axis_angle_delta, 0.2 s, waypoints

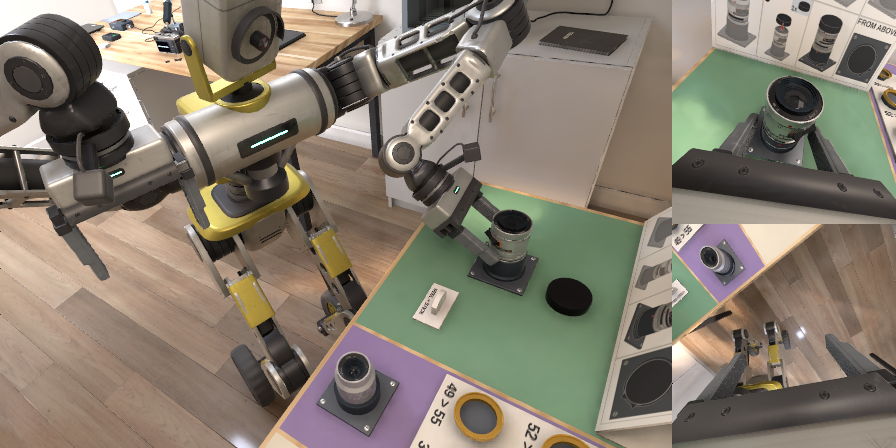R 315 -251 1055, 0 0 -100, 0 -100 0, 110. L 457 201 858, 74 33 -58, 40 -91 0, 70. Base. Camera 751 -255 1376, -65 37 -66, 58 81 -12

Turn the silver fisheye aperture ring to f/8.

right position: 0.0 0.0 0.0
left position: -0.2 0.0 -0.3; rotation: 0.13 -0.05 -0.99 4.2; gripper: 6.2
base: 0.0 0.0 0.0
